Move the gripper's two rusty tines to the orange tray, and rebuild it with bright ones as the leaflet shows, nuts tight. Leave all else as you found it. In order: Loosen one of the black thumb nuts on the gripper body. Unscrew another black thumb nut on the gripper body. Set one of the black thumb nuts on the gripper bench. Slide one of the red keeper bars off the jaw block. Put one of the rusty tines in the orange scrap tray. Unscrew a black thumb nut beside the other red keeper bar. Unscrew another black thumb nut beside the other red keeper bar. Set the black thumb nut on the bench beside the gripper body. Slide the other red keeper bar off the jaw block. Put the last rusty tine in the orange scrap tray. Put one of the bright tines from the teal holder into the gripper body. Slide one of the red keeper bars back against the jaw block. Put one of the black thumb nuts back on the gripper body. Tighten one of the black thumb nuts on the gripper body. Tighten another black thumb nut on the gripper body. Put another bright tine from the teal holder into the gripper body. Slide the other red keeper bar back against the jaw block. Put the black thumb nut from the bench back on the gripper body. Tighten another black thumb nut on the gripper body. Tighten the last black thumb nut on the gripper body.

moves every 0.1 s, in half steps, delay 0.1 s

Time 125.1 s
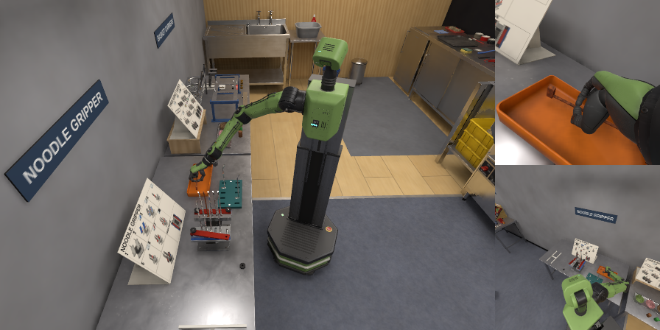C540 R413791554487596476403482481000t518537607i519553608m507545563r490543557e490705605

R500518500
R500512500500500500500
R500510500
R499506498
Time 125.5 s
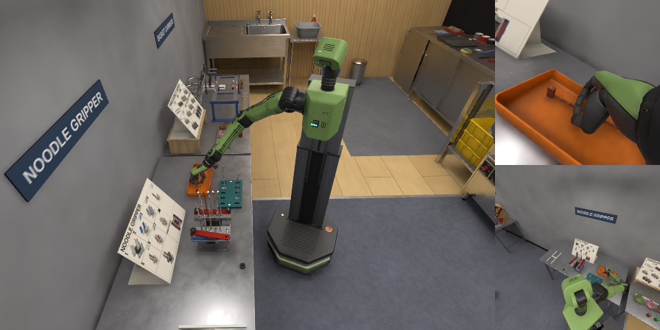C540 R413795554486596476404481481000t518538606i519553608m507545563r490543557e491709603

R500504500500500500500
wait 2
Rt500502499i500498499
Rt500500501i500499500
Rt500498500i500502500
Rt500497500i500503500
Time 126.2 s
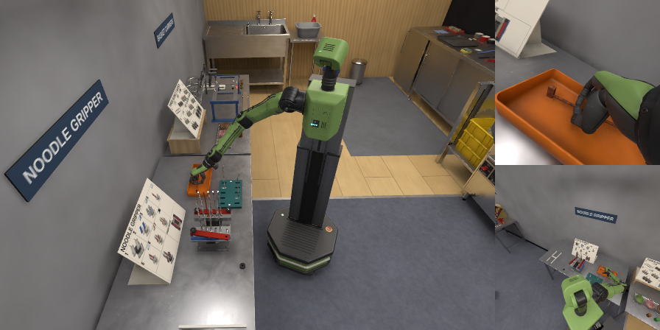C540 R413795554486596476404481481000t518538606i519554608m507545563r490543557e491709603

Rt500495501i500505500
Rt500493501i499509500m500499503r500499502
Rt500496500i499507500m500500506r500499505
Rm500500506r500498506
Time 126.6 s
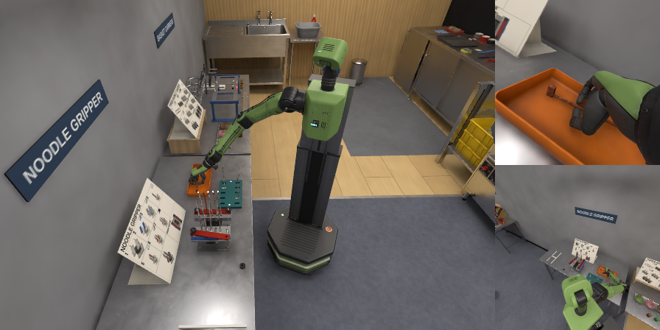C540 R413795554486596476404481481007t518531607i519562608m507544566r490542559e492709603

Rt499499500i499502500m500500506r500498506
Rm499499505r500499504
R501496502i499501500r500500503
R501486502
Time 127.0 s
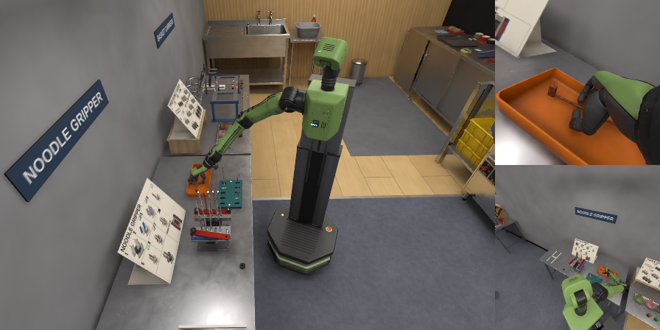C540 R413795554486596476404481481008t517530607i518564608m506543573r490540565e491709603

R501478502m500500501r500500501
R502472503i500499500
R504468502501500497500
R503462501
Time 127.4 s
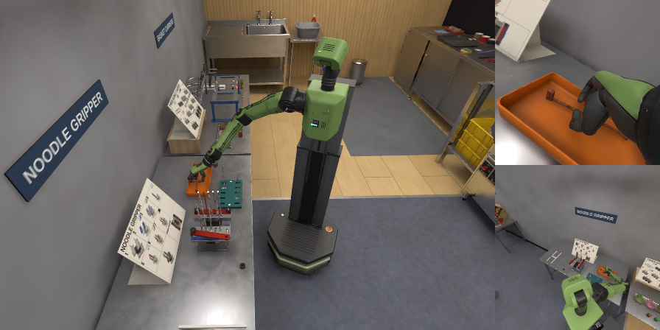C540 R414790554487596476403482481008t517530607i518564608m506543574r490540566e489703606

R502462499501500497500
R500468500
R500480500
R502492499499500498500
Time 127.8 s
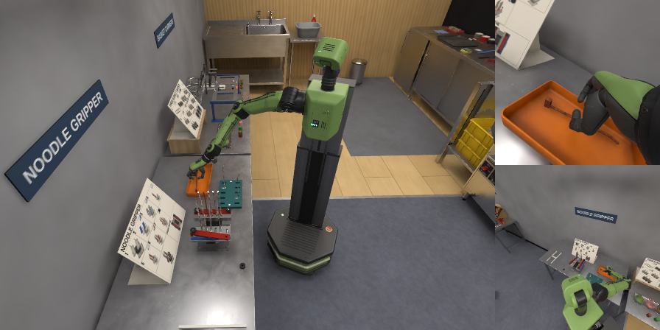C540 R413783554488596477403483481008t517530607i518564608m506543574r490540566e485695609

hold
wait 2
Rt500500501i500501502m500501501
Rt501493509i499509511m500501511r500499505
Rt501478517i500525517m498515535r499501525
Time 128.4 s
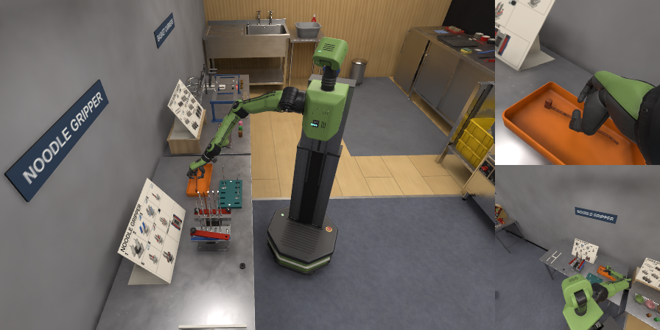C540 R414783554488596476403484481015t518526612i517570616m506543581r490539569e485694609

Rt501465515i500535513m498537547r498527550
Rt500467507i504527505m498557537r498554549
Rt497480500i504514499m500544516r498563528
Rt497491499i503506499m500527502r500538506
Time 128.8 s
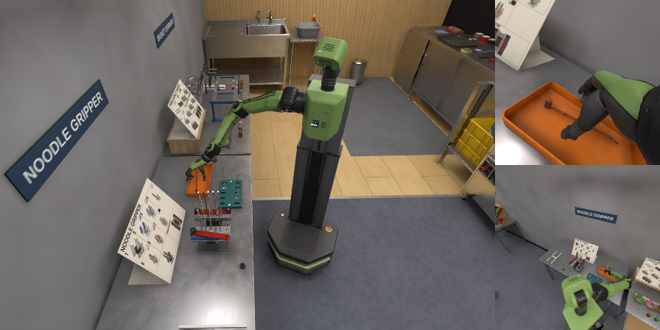C540 R414783554488596476403484481092t518491624i520602625m504595626r488588623e485694609

Ri501504499m500512499r500518498
Rr500507499
R499498498
R496480477506496506500
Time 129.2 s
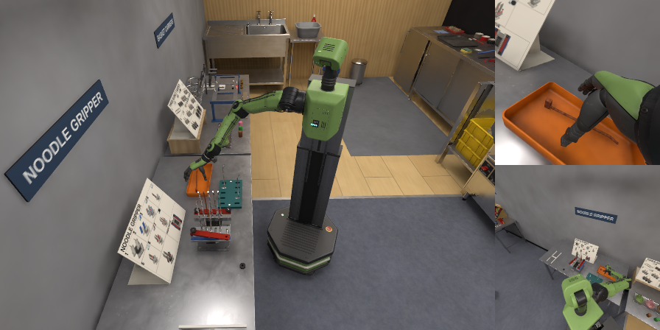C540 R414783554488596476403483481096t515488623i521606624m504606625r488607622e485694609

R494456447511488514500
R503436415516482519500
R520430397518478522500
R545434392519476521500
